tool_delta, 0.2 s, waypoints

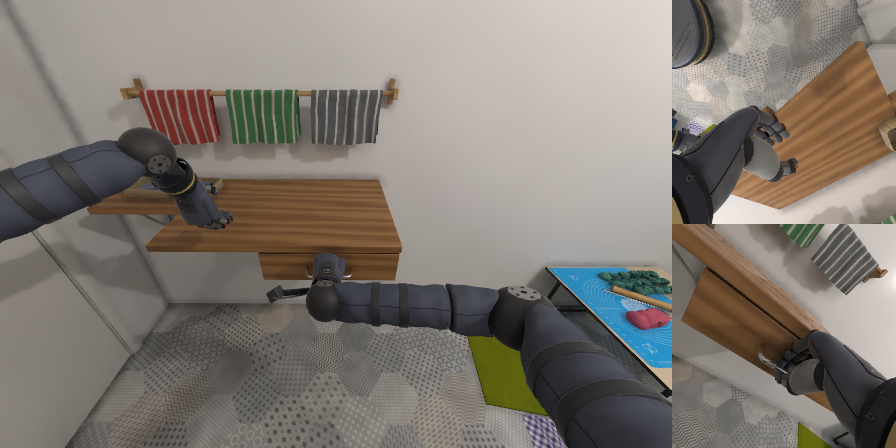R -34 493 492, 0 88 47, 0 -47 88, 4, tips 15 41 124, 20 60 125, 4 60 125, -13 61 122, -28 56 109. L -288 282 525, 8 35 93, 3 -94 34, 34, tips 15 -22 124, 21 -71 126, 4 -71 125, -12 -72 122, -27 -74 109. Base. Head 0 33. Camera 1217, 0 54 84, 100 0 0

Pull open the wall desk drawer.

R499498497500500500496t503525488i500485494m500493496r500497499l500501500 L500500499t500500500i500500500m500500500r500500500l500500500 B500500500
